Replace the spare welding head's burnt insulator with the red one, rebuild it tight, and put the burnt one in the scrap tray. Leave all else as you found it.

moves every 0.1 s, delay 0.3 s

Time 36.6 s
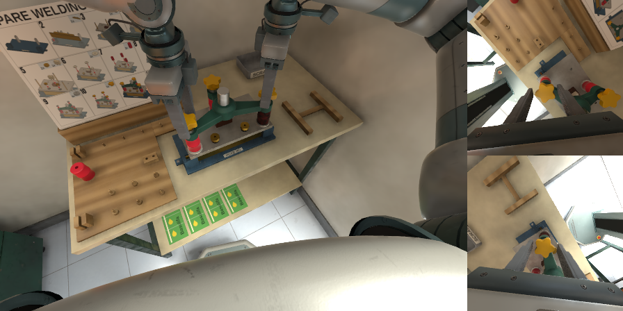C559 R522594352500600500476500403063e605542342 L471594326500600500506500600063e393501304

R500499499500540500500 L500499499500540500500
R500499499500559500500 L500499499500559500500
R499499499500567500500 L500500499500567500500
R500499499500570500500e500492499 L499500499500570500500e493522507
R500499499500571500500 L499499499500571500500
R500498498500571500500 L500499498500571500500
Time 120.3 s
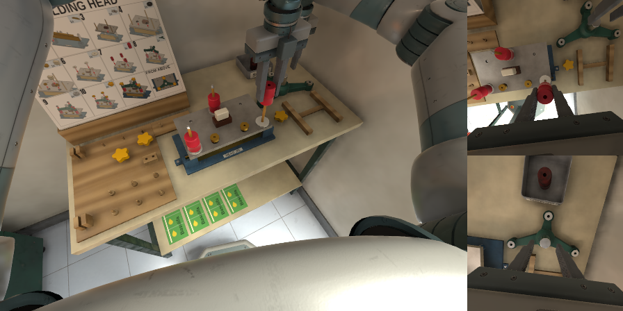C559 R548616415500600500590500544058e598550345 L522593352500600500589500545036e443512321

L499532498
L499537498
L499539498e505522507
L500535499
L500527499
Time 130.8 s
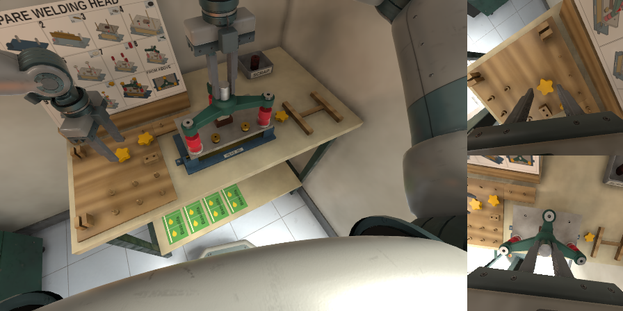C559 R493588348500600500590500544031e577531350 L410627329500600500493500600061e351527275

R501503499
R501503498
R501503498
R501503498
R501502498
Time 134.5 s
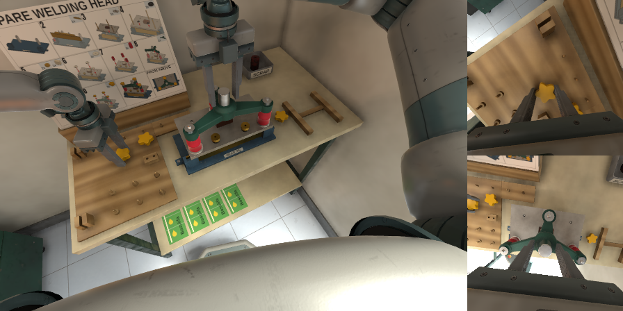C559 R493593348500600500590500544056e578534350 L410637329500600500493500600047e351534278

R509455505 L532455513500498500500
R519468515e513484494 L545458520500498501500e531473533
R532487527e525497494 L554462524500497501500e539474540
R542503537e534508493 L558465526500497500500e543475541
R549512542 L559466526500497500500
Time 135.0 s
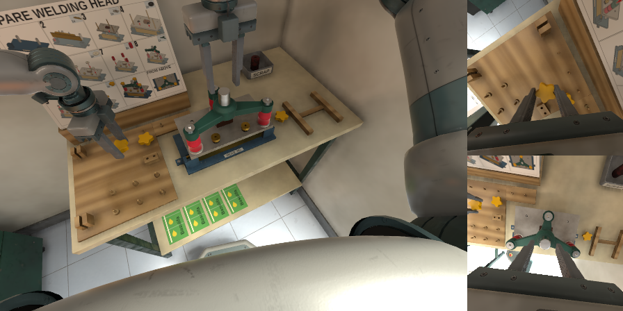C559 R494580348500600500590500544056e578527349 L414625331501600500492500600047e354528279

R551517544 L558466525501497500500
R552518544 L558466524501497500500
R552518545 L558466525501496499500
R552518545 L558466525500496499500e551483530
R551518546 L558467525e554483528
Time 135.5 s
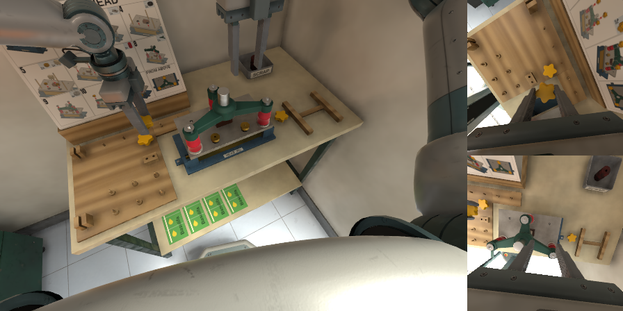C559 R510580363500600499590501544056e591529346 L437610342500600499487500599047e371517296

R551518545 L558467525500497500500
R550518544 L557467525501497500500
R545516540 L555468525501497500500
R538513534e506506498 L553471523501497500500
R526508523 L544480519
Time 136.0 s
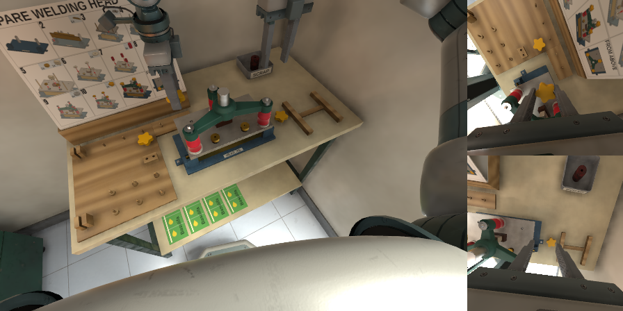C559 R531588383500600499590501544056e604537342 L462597353500600499483501598047e392510308

R513503512 L531492513501498499500
R504500504 L518503507
L507509503
L502509501
hold
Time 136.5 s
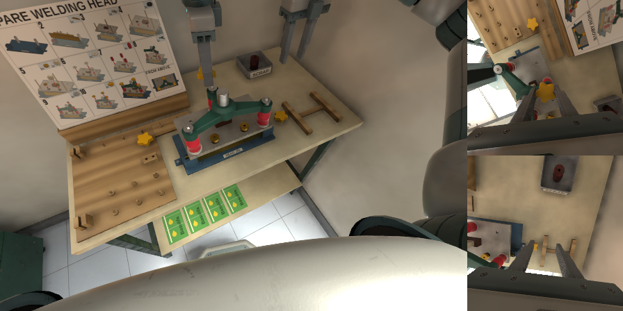C559 R546594397499600499590501544056e608540340 L482586363499600499479500598047e412507315

hold
hold
L499499498
hold
hold
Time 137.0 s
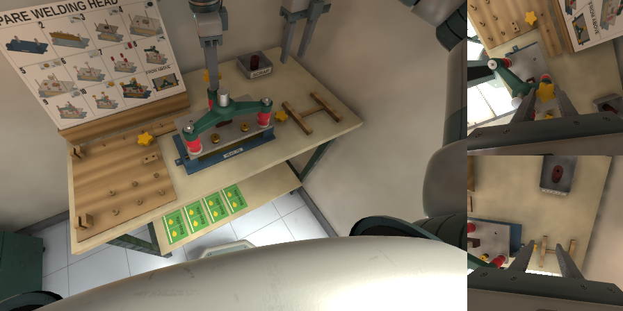C559 R546594397500600500590500544056e608540340 L485590364500600500478500598047e415509317

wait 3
R498499498
R497499498 L498499498
R497499498500499500500
R498498499
hold
hold
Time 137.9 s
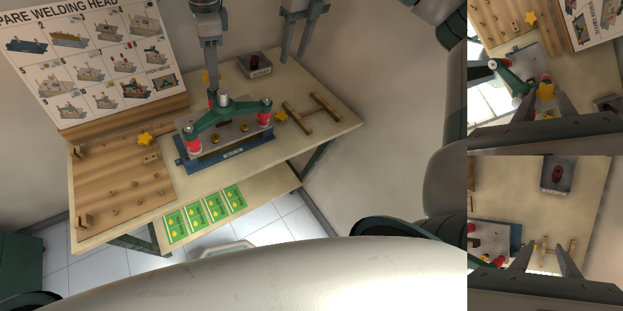C559 R546594397500600500590500544056e608540340 L484590364500600500478500598047e414509317

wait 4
L499500499
L499502499
L498504500
L498505500
L498506500
L499506499
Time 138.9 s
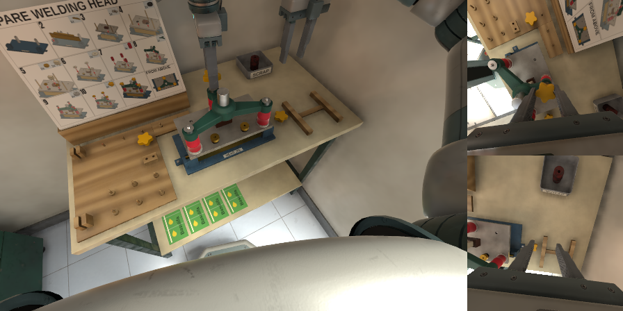C559 R546594397500600500589500545056e608540340 L484590364500600500478500598047e414509317

L499505498
L500505498e504502502
L500504499
hold
hold
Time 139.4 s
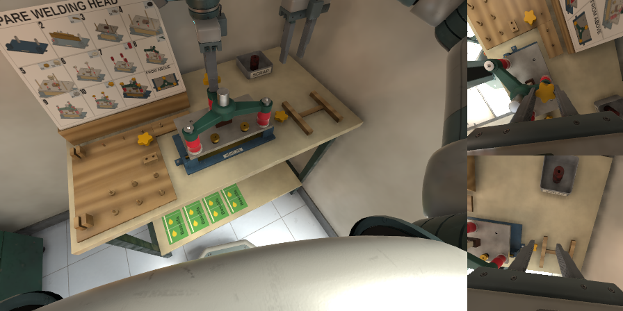C559 R546594397500600500589500545056e608540340 L484593364500600500478500598047e414510317

hold
hold
L499500498500523500500
L498500498500546500500
L498500498500564500500e495519506
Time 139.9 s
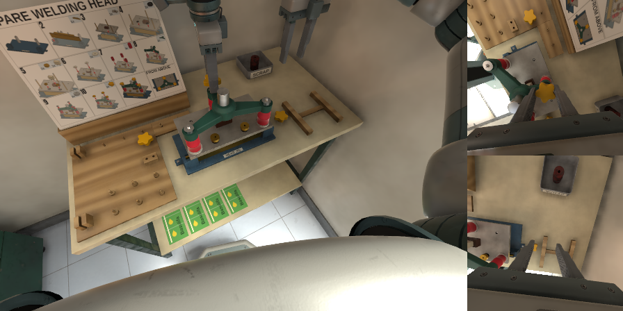C559 R546594397500600500589500545056e608540340 L484594365500600500478500598047e415510317

L498500499500570500500
L498500499500571500500
L498500499500571500500e496518505
L498501499500571500500
L499501500500571500500
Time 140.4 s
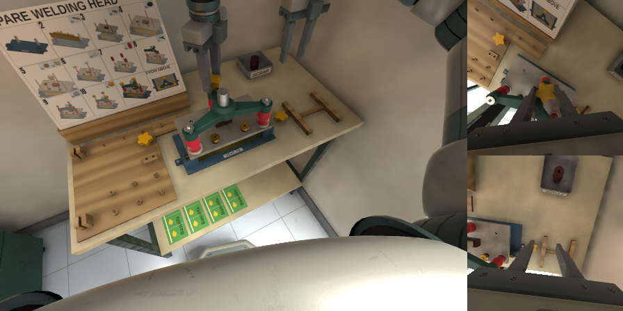C559 R546594397500600500589500545056e608540340 L484594364500600500548500588047e413515318

L499501500500571500500e499516504
L499501500500571499500
L499501500500571500500
L500501500500571500500e501515504
L500501500500571500500
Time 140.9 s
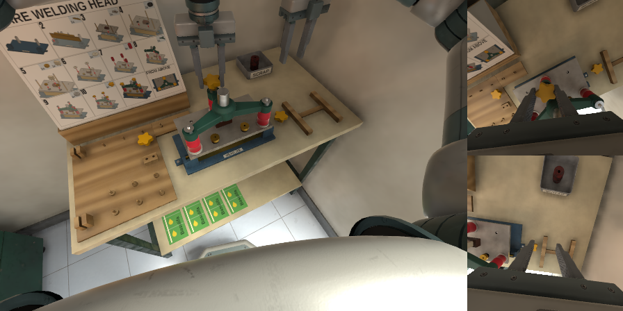C559 R546594397500600500589500545056e608540340 L483594365500600500600500503047e411521320

L500501500500571500500e501512503
L500501500500572500500
L501501499500572500500
L501501499500571500500e502512503
L501501499500571500500
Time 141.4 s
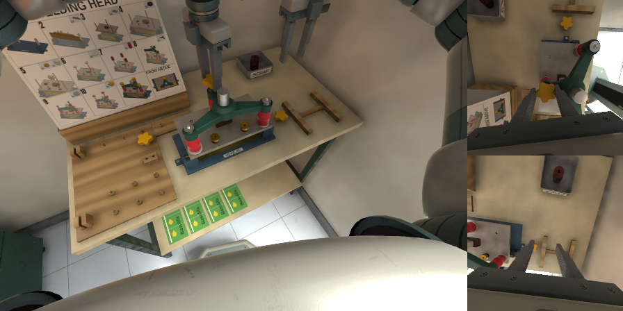C559 R546594397500600500589500545056e608540340 L483594365500600500552500415047e410526321

L501501499500571500500
L501501498500571500500e503510503
L501501498500571500500
L500501498500571500500
L500501498500571500500e502509502
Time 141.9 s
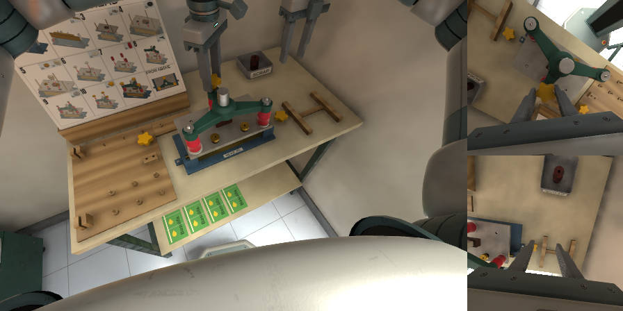C559 R546594397500600500589500545056e608540340 L484594365500600500452500412047e410531322

L500501497500571500500
L500501497500571500500
L500501497500571500500e502509502
L499501497500571500500
L499501497500568500500
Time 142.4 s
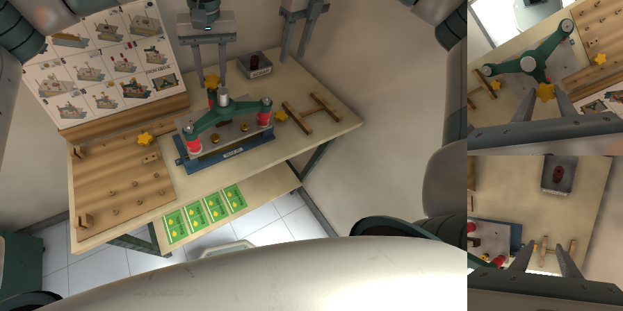C559 R546594397500600500589500545056e608540340 L484594365500600500400500497047e410534323

L499501498500548500500
L499501498500526500500
hold
hold
hold
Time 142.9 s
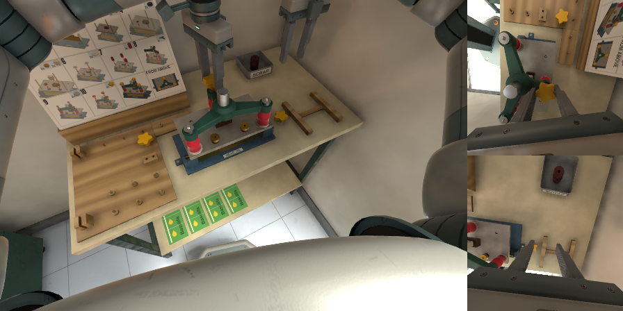C559 R546594397500600500589500545056e608540340 L484594365500600500436500577047e410537323

hold
L499499499500500500500
hold
hold
hold
L499499499500500500516
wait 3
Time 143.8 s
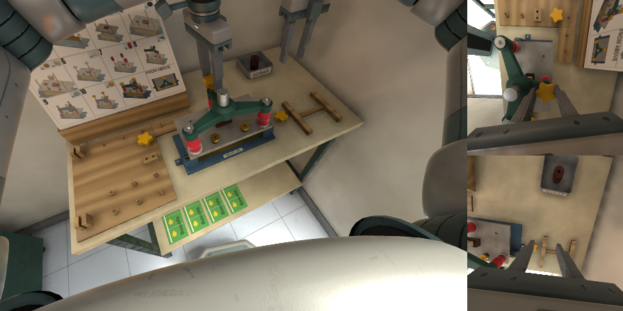C559 R546594397500600500589500545056e608540340 L484594365500600500440500580047e410537323

L500499498500491500500e501492499
L500500498500470500500e501484498
L499500498500448500500
L499500499500434500500e500488498
L499499499500429500500
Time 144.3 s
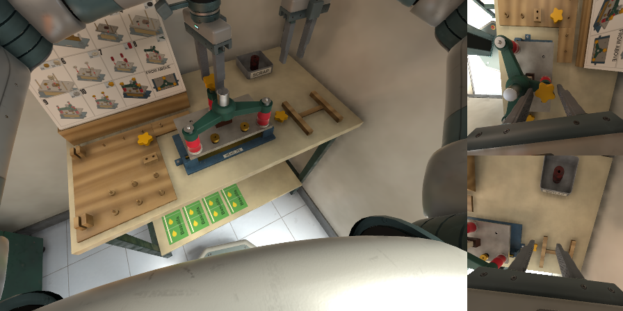C559 R546594397500600500589500545056e608540340 L484594365500600500438500579063e410537323

L499499499500427500500
L499499499500426500500e502492499
L499499499500426500500
L499499499500427501500
L499499498500429500500
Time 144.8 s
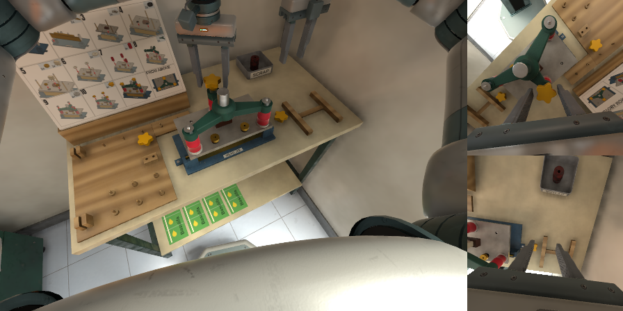C559 R546594397500600500589500545056e608540340 L484595365500600499400500501063e410531322

L499499499500430500500
L499499499500430500500
L499498499500429500500
L499498499500427501500e504492499
L499499499500426500500
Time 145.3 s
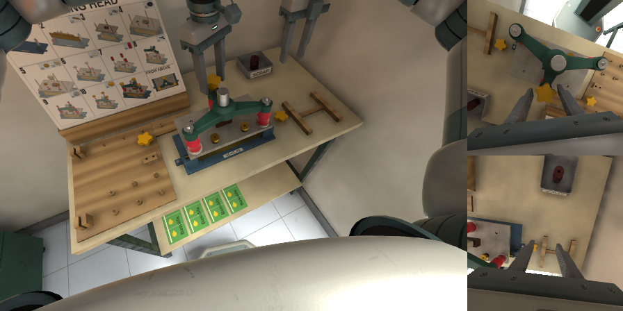C559 R546594397500600500589500545056e608540340 L484594365500600500450500413063e410528322

L499499499500426500500e503489498
L499499499500426500500
L499498499500426500500e505487498
L499499499500426500500
L499499499500427500500
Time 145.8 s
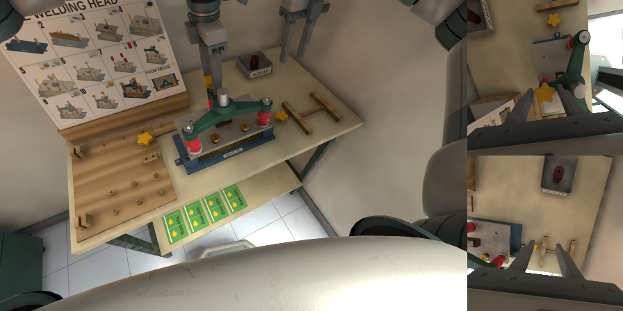C559 R546594397500600500589500545056e608540340 L484594365500600500552500415063e411524321

L499499499500427500500e505486497
L499499499500426500500
L499498499500426500500
L499499499500426500500e506486496
L499499499500426500500
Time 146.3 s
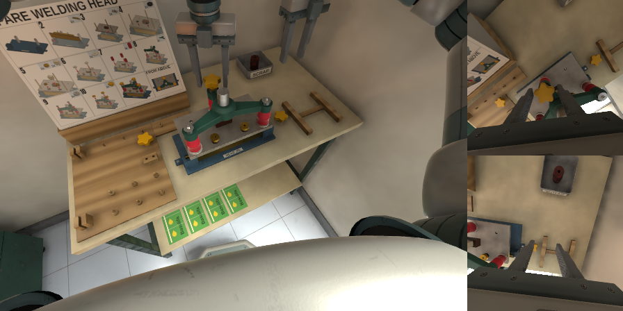C559 R546594397500600500589500545056e608540340 L484594365500600500600500496063e412518320

L499499499500426500500e509482495
L499498499500430500500e511478494
L499498499501451500500
L499498499501474500500
hold
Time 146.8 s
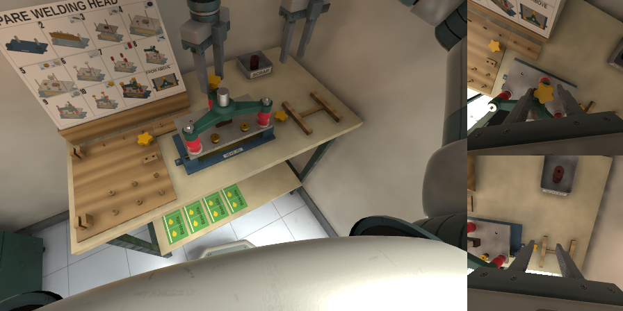C559 R546594397500600500589500545056e608540340 L484594365500600500550501587063e415511318

hold
hold
hold
L499499498500500500460
L499499498500500500460
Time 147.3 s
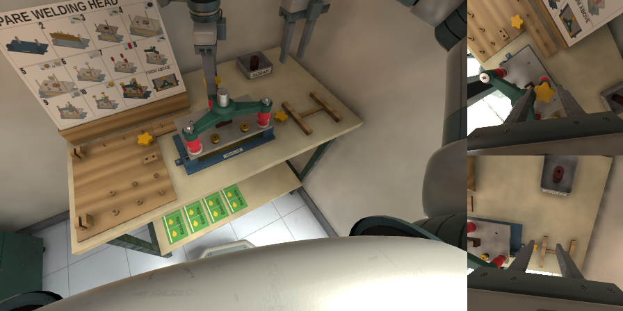C559 R546594397500600500589500545056e608540340 L484594365500600500498500600063e417506316

L499500498500500500460
L499500499500500500490
L499500499500513500490
L500500498500536500490
L500500498500557499500e495518506
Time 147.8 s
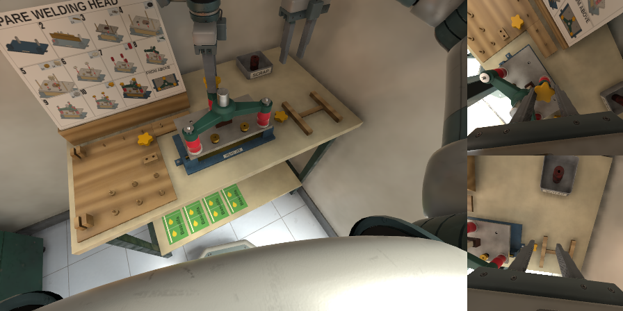C559 R546594397500600500589500545056e608540340 L484594365500600500498500600047e417506316

L500500498500569500500
L500500498500573500500
L500500498500574500500e494522507
L500500498500574500500
L500500498500574500500e496517505
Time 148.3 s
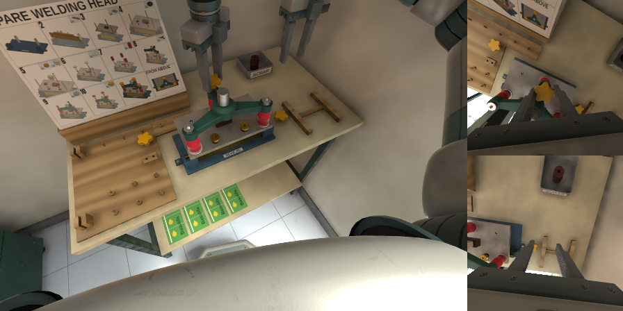C559 R546594397500600500589500545056e608540340 L484594365500600500558500582047e415509317

L499500498500574500500
L499500498500574500500
L499500498500574500500e497518505
L499500498500574500500
L499500498500574500500
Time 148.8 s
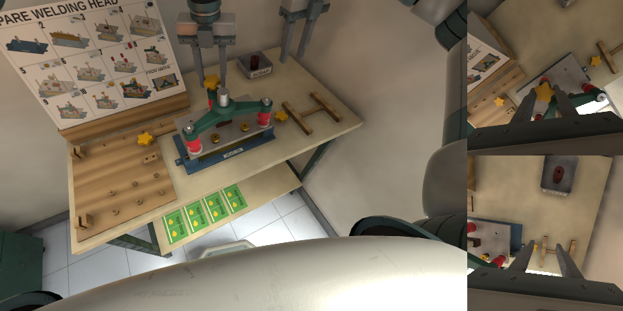C559 R546594397500600500589500545056e608540340 L484594365500600500599500487047e412517319

L499500498500574500500e498515503
L499500498500574500500
L499500498500574500500
L498500498500574500500e500513503
L499500499500574500500
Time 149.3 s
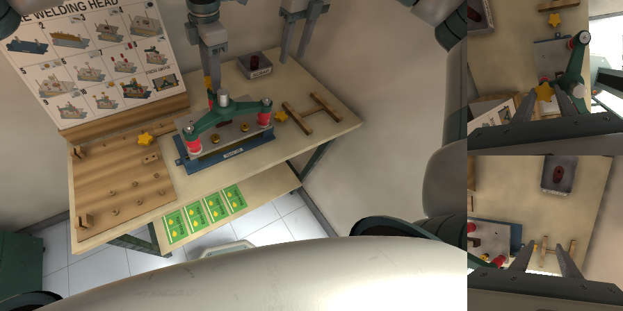C559 R546594397500600500589500545056e608540340 L484594364500600500535500406047e411524321

L499500499500573500500
L499500499500572500500e502511503
L499500499500571500500
L499500499500571500500
L499500499500571500500e501510502
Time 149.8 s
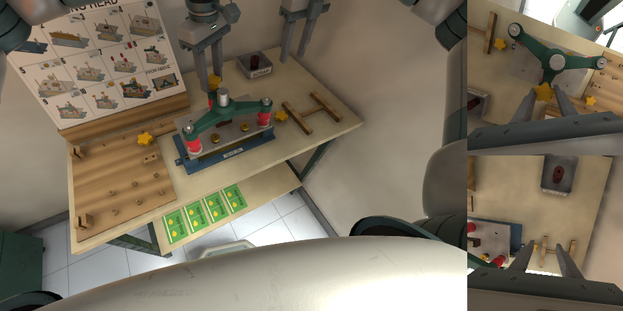C559 R546594397500600500589500545056e608540340 L483594365500600500434500425047e410529322

L499500499500570500500
L500500499500570500500
L500500499500570500500e502509502
L500500499500565500500
L500500499500545500500
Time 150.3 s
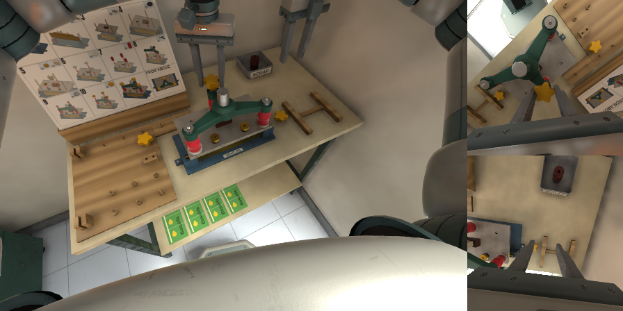C559 R546594397500600500589500545056e608540340 L483594365500600500400500509047e410532322

L499500499500524500500
hold
hold
hold
L499500498500500500516
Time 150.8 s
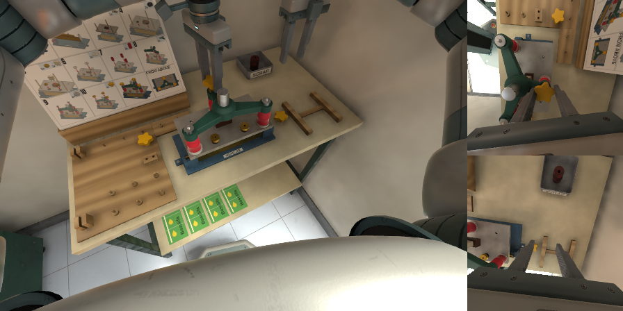C559 R546594397500600500589500545056e608540340 L484594365500600500438500578047e410535323

hold
hold
hold
hold
L500498499500485500500
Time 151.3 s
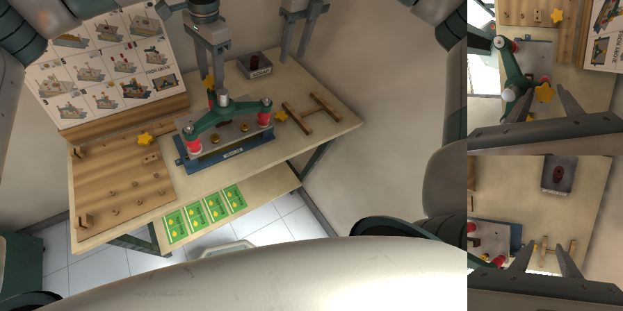C559 R546594397500600500589500545056e608540340 L483595365500600500439500579063e410535323

L500498499500463500500e502497500
L499499499500443500500
L499499499500433500500e501493499
L499499499501430500500
L499498499501429500500
L500499498500429500500e501493499
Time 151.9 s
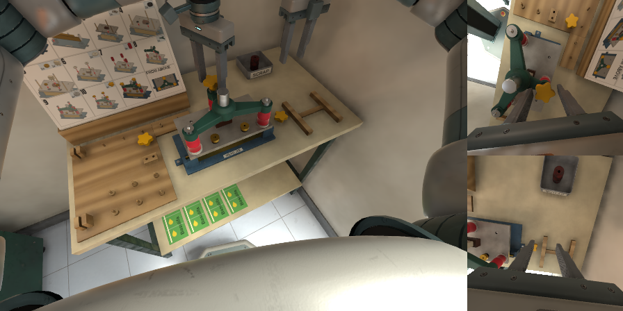C559 R546594397500600500589500545056e608540340 L484595365500600500416500554063e410534323

L500499498500429500500
L500499498500429500500
L500499499500429500500e502493499
L499499499500429500500
L499499499500429500500e502489498
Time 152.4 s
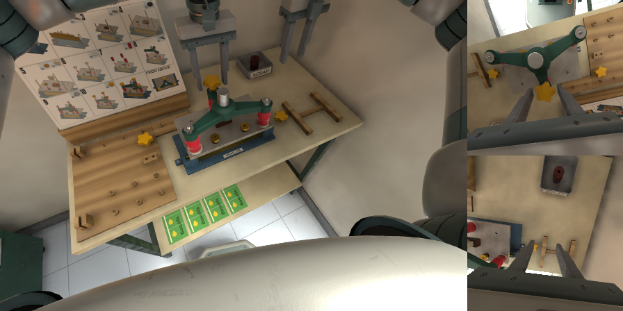C559 R546594397500600500589500545056e608540340 L484595365500600500411500455063e410531322

L499499498500429500500
L500498499500429500500
L500499498500429500500e504491499
L500499499500429500500
L499499499500429500500e504488498
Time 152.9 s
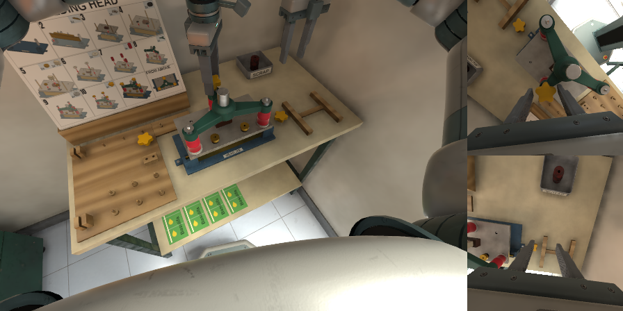C559 R546594397500600500589500545056e608540340 L484595365500600500484500401063e410526321

L499499498500429500500
L499499498500429500500
L499499498500429500500e505488498
L499499499500429500500
L499499499500428500500e507485497
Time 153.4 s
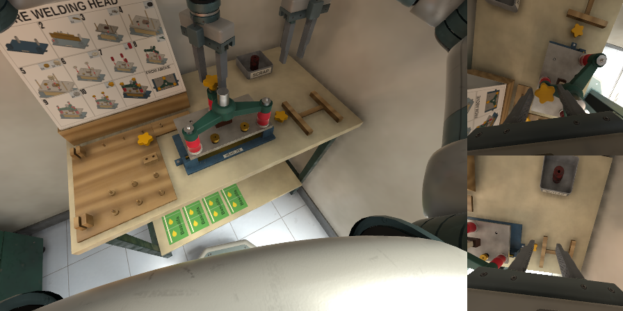C559 R546594397500600500589500545056e608540340 L484595365500600500584500445063e411521320

L500499499500428500500
L500499499500429500500
L500498498500444500500e506489497
L499499498500466500500
hold
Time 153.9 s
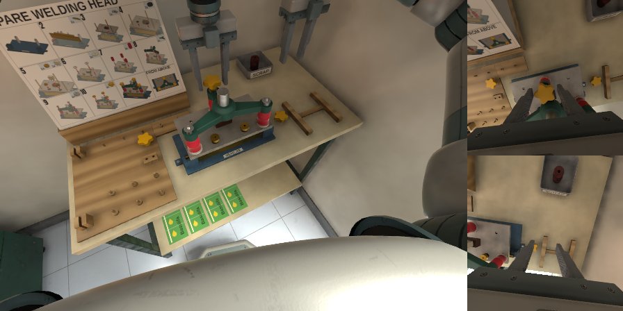C559 R546594397500600500589500545056e608540340 L484595365500600500589500546063e413515319

L499499499
hold
hold
L499499498501500499460
L499499498501500499460
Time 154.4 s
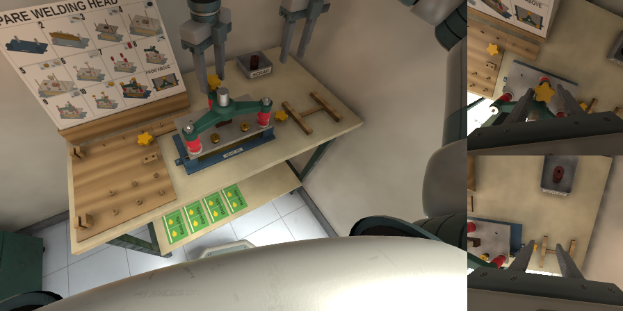C559 R546594397500600500589500545056e608540340 L484594365500600500555501583063e415511318

L499499498500500500460
L499499499500500500490
L499499499500506500490
L500499498500526500490
L500499498500548500500e498512504
